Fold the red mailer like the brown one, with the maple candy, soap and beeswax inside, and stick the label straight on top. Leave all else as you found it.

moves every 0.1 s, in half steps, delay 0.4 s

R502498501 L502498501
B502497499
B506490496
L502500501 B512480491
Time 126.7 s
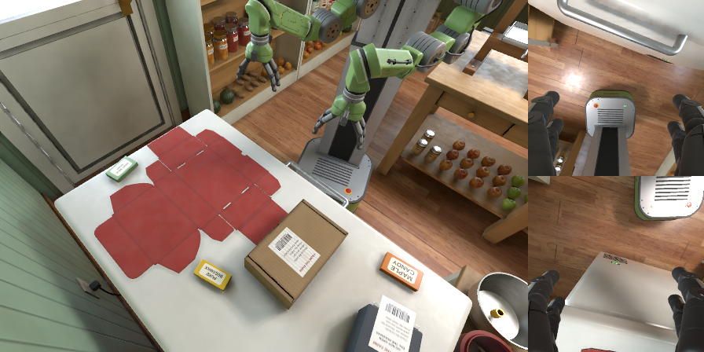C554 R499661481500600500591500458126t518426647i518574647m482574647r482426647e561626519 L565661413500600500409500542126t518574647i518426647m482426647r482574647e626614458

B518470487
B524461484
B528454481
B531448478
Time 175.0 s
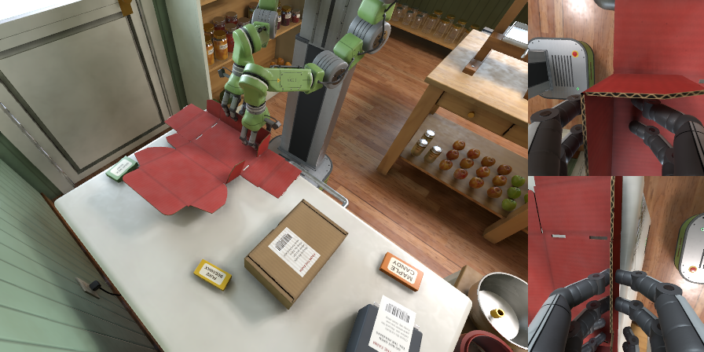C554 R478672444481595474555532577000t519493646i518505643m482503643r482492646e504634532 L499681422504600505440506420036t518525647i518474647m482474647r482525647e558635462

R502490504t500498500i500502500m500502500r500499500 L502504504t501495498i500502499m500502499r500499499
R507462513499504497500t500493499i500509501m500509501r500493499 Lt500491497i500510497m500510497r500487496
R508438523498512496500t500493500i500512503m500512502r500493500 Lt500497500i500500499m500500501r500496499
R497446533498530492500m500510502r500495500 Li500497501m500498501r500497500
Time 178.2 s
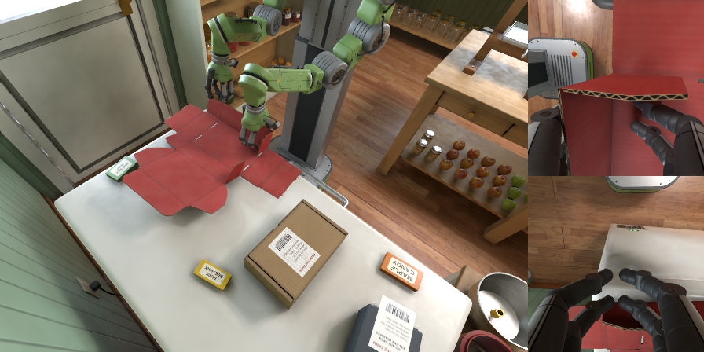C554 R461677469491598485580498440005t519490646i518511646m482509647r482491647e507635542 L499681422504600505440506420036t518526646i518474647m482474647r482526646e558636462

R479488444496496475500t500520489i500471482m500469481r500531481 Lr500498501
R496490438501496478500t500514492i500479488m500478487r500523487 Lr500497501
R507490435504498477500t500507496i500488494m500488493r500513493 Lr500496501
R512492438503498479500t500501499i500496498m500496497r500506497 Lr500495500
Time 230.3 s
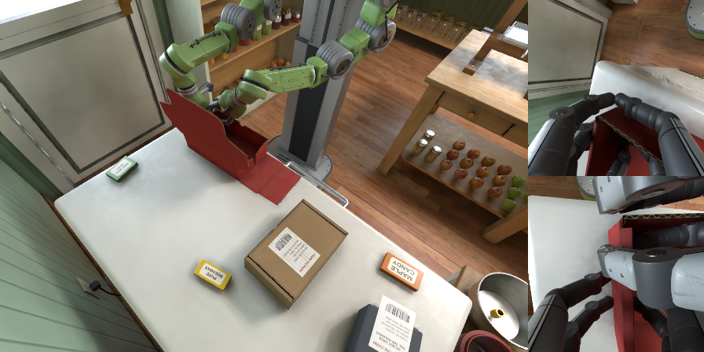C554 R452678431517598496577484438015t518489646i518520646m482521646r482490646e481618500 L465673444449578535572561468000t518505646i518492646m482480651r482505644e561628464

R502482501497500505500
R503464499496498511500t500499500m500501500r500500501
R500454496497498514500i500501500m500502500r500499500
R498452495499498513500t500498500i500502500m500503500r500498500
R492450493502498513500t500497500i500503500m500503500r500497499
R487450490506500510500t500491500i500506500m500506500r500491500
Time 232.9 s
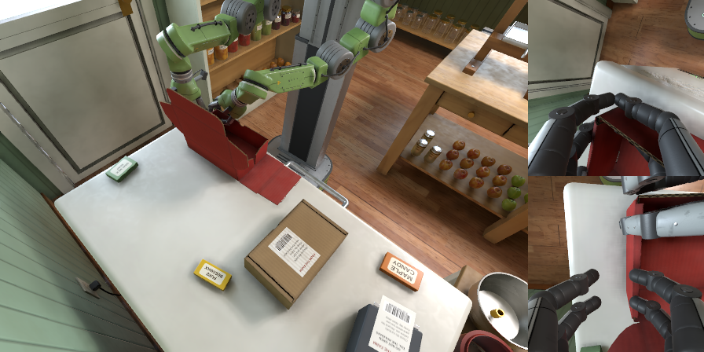C554 R444664429500600497579498439034t518473647i518523645m482524645r482473646e481612497 L465673444449578535572561468000t518505646i518492646m482480651r482505645e561628464

Rm500509504
Ri500511505m500510504
Ri500512505
R506534506i500513505m500511504
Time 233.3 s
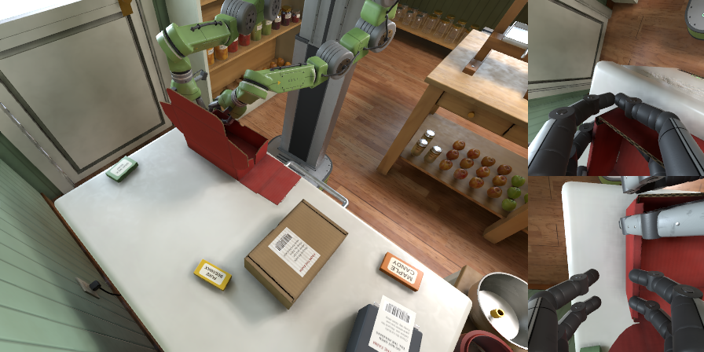C554 R444665429501600496579497439034t518473647i518523644m482523645r482473646e481613498 L465673444449578535572561468000t518505646i518492646m482480651r482506645e561628464

R505524503i500513505
R507510499508498502500i500514505m500511503
R506500497m500511503
R507490495i500513503
R507490495503500502500m500508501
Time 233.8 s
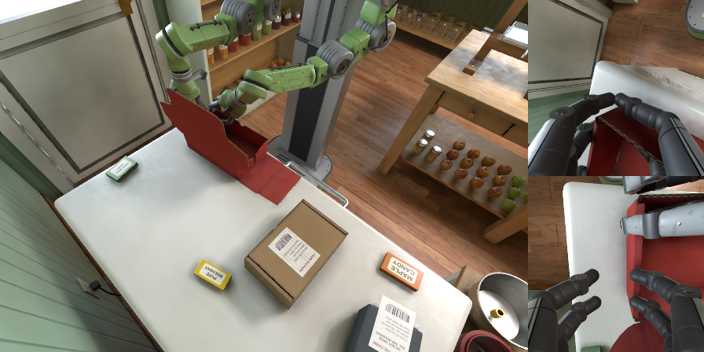C554 R443664430501600496579497439035t518473647i518524645m482524646r482473646e481613498 L465673444449578535572561468000t518505646i518492646m482480651r482506645e561628464

Rm500504500
R503506502i500504499m500496498
R503510502i500493497m500493498
R503514502i500491497m500492498
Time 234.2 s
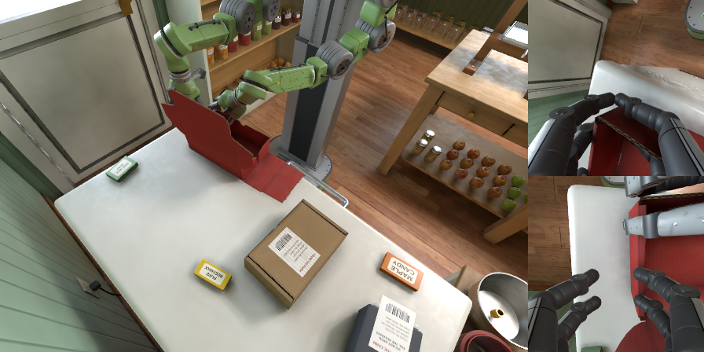C554 R443663429501600499580499439040t518473647i518529649m482531649r482473646e481611496 L465673443449579535573561468000t518505646i518492646m482482650r482507645e561628464

R505518503i500492498m500492498 Lt500497499
R504522505m500492499
R504526505i500495499m500492499
R503528506m500492500
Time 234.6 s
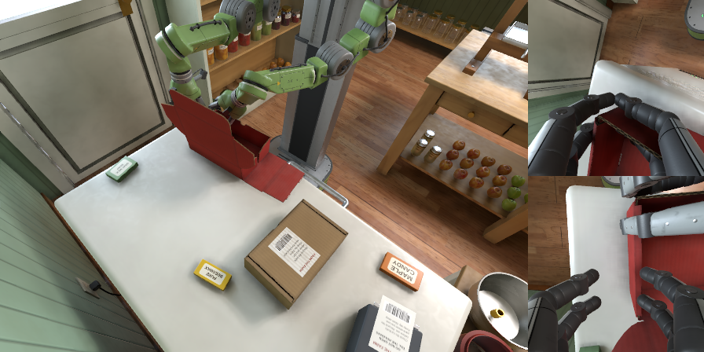C554 R444663429500600500580500439046t518473647i518535649m482534648r482473646e481611496 L465673443449578535572561468000t518505646i518492646m482482650r482507646e561628464

R505532507
R504538509i500498501 Lt500498499
R504542509i500499502m500495501
hold
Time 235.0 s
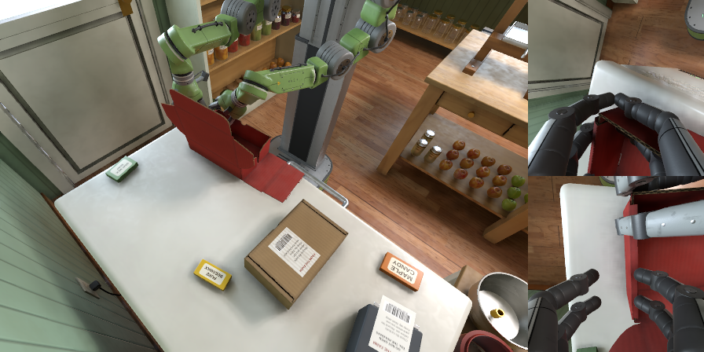C554 R445664428501600498580499440039t518473647i518528646m482529646r482473646e482612496 L465673443449578535572561468000t518504646i518491646m482482650r482507646e561628464

Ri500502503m500497502
Ri500503504m500499503
Ri500504504
Ri500505505m500500504
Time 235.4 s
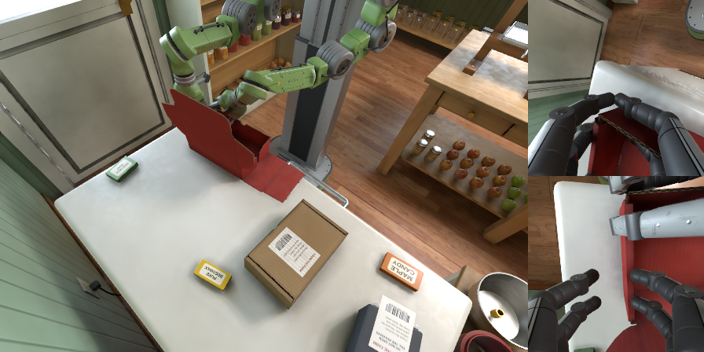C554 R446665427501600497580497440035t518473647i518524644m482525645r482473646e482613496 L465673444449578535572561469000t518504646i518491646m482482650r482508646e561628464

Ri500506505m500501503
Ri500507505m500501503
Ri500507504m500502503 Lr500494498
Ri500508504
Rt500499500i500509504m500503503r500499500
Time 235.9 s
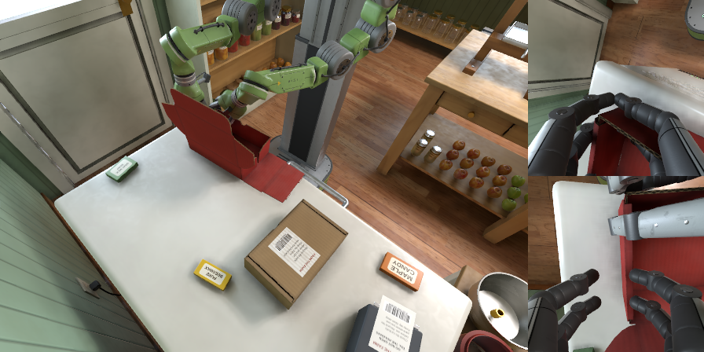C554 R447665427501600496580497440034t518473647i518523645m482524645r482473646e482613496 L465673444449578535572561469000t518504646i518491646m482482650r482508646e561628464

R500536512i500510504m500504503 L502504501t500502500i500500499m500515495r500498499
R500528512i500511504 L501500498502500501500t500512501i500491501m500504496r500507500
R500522512m500504503 L498498499t500520500i500484501m500496496r500514500
R501516510i500498498m500504503 L498498499t500518500i500484501m500493497r500515500
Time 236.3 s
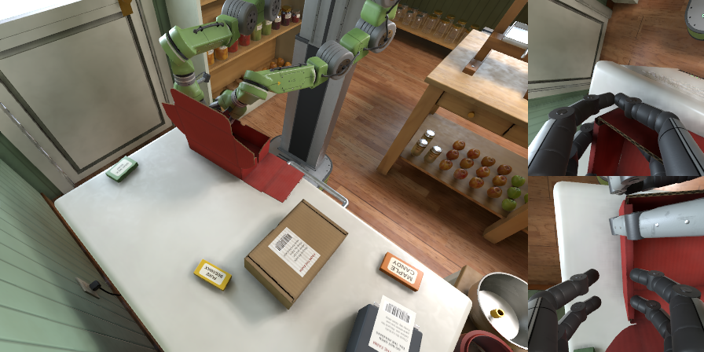C554 R446665427501600496580497440035t518473647i518524646m482525646r482473646e482612496 L465673444449578535572561469000t518504646i518491646m482482650r482508647e561628464

R503514511i500494497m500504503 L496494500t500510500i500490500m500492498
R504512509 L496492500i500496500r500505500
R504506509m500504502 L496482502m500498500
R502498508m500504502 L498472503t500499500
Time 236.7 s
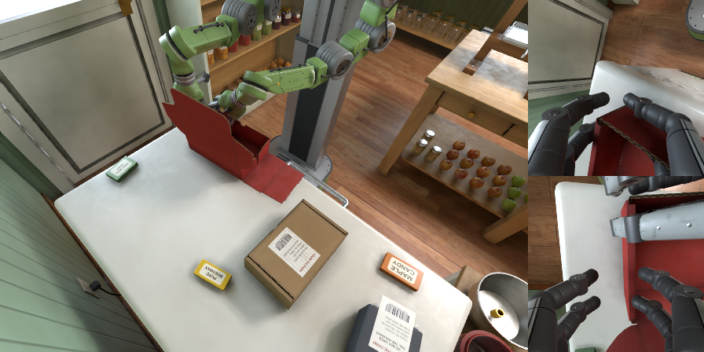C554 R446665428501600497580498439046t518472647i518535650m482527646r482472646e482612497 L465673444449578536572562469022t518519647i518481647m482481647r482517647e561628464

R503486499503494502500 L500464500m500501500
R505474491502490501500m500498499 L505460498i500501500
R505476491500492500500m500497498 L516460493
R504482498 L529466482
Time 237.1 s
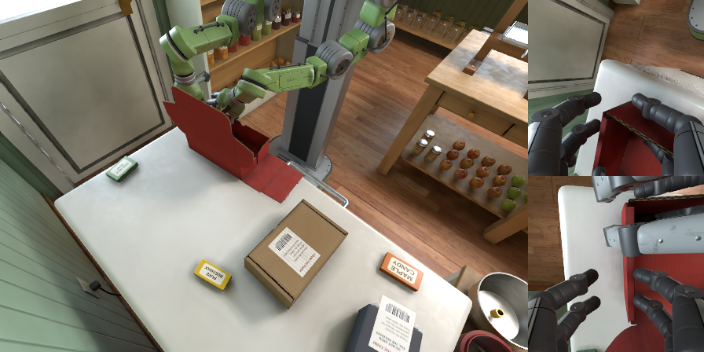C554 R446665429501600499579499439041t518472647i518529647m482530649r482472646e482612497 L464670443449578536572562469035t518526647i518475647m482475646r482524647e560627464

R510490503 L548464463498500499500
R518496505 L568460444496502500500
R524500507 L585464419492508498500
R526502508 L594472395484514496500
